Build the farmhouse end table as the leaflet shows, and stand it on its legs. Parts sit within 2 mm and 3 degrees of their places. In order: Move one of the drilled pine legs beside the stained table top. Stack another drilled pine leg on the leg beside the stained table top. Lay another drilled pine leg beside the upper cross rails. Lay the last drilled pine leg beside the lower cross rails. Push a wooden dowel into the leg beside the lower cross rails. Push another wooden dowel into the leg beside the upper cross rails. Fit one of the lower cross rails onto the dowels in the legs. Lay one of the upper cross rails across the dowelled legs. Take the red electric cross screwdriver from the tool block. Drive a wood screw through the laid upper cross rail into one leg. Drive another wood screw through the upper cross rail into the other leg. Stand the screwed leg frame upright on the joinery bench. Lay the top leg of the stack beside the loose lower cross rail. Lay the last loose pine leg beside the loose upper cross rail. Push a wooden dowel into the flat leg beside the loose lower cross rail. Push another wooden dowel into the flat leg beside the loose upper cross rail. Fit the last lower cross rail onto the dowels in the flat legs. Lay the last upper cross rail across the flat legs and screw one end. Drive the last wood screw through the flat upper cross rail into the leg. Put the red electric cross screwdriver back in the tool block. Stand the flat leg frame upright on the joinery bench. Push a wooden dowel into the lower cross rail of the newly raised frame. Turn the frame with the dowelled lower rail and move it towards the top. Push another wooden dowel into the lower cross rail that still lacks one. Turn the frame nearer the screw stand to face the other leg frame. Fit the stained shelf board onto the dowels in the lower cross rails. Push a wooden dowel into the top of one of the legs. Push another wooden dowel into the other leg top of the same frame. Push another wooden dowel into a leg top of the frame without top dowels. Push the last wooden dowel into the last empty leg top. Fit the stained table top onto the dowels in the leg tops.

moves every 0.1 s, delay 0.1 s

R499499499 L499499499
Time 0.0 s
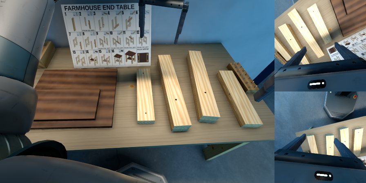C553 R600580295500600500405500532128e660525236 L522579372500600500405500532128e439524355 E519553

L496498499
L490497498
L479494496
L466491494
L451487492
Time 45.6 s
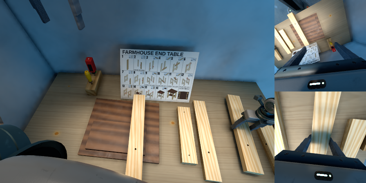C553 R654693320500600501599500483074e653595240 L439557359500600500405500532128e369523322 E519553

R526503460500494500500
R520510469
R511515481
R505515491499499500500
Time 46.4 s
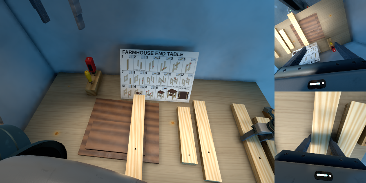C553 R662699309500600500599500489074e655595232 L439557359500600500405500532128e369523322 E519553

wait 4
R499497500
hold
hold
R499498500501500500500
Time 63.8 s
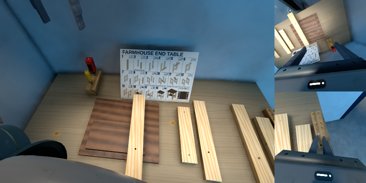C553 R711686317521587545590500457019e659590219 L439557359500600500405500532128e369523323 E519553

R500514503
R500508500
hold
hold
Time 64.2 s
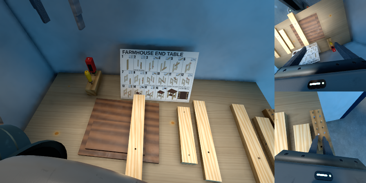C553 R711690318521587545590500457019e657593222 L439557359500600500405500532128e369523323 E519553

R499499499501500500481
hold
R499499499
hold
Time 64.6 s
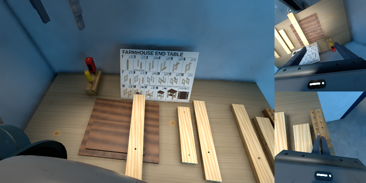C553 R711690318521586546590500457006e657593221 L439557359500600500405500532128e369523323 E519553

hold
hold
R499493499
R499487499
R500480500
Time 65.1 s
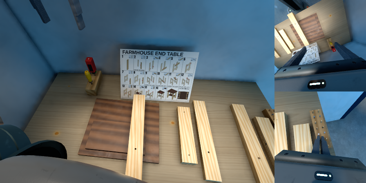C553 R711689317522586546590500457006e658592221 L439557359500600500405500532128e369523322 E519553

R499477499
R494475499500499500500
R487475497500496500500
R474480495500492500500
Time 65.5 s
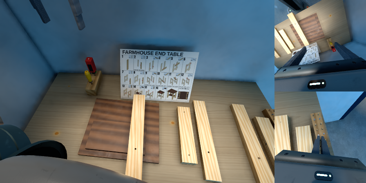C553 R710682317521586546591500458006e659588218 L439557359500600500405500532128e369523323 E519553

R460486493500487500500
R442491489500482500500
R428493486500477500500
R416494484500474501500
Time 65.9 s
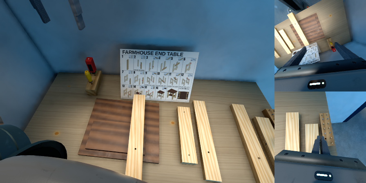C553 R695678315514586548596499473006e661583209 L439557359500600500405500532128e369523323 E519553

R411494483500472501500
R408495483500471501500
R407496482500471501500
R406499482500471501500
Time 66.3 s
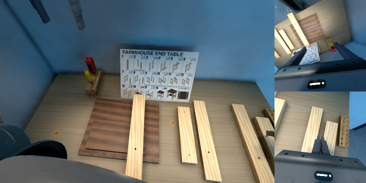C553 R668677310500586550600499502006e662578201 L439557359500600500405500532128e370523323 E519553

R406502481500471501500
R407505481500470501500e500499498
R408507481500470501500
R408508481500471501500
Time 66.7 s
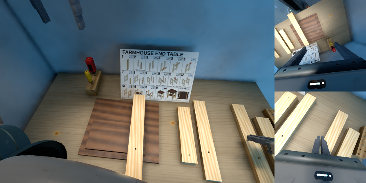C553 R640678304484586548595499533006e662577200 L439557359500600500405500532128e370523323 E519553

R410508481500472501500
R418508481500474501500
R429507483500477501500
R445505487500482501500
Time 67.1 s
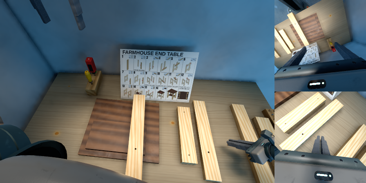C553 R614681299471586541582500558006e661582202 L439557359500600500405500532128e370523323 E519553

R462503491500488501500
R478502495500493500500
hold
R496500498
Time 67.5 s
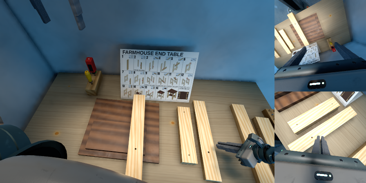C553 R604682297466586538575500566006e660585203 L439557359500600500405500532128e370523323 E519553

hold
hold
R495500498
R491502496
R483504492
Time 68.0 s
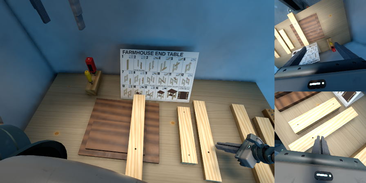C553 R603683296466586538575500567006e660585203 L439557359500600500405500532128e370523323 E519553

R477506490
R475507489
R478508490
R485509493
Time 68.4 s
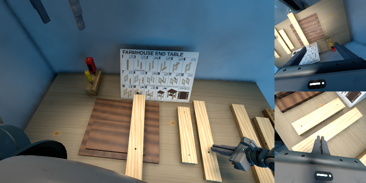C553 R597685293466586538575500567006e659589203 L439557359500600500405500532128e370523323 E519553

R491510496
R496510498
R499508499
R500505499
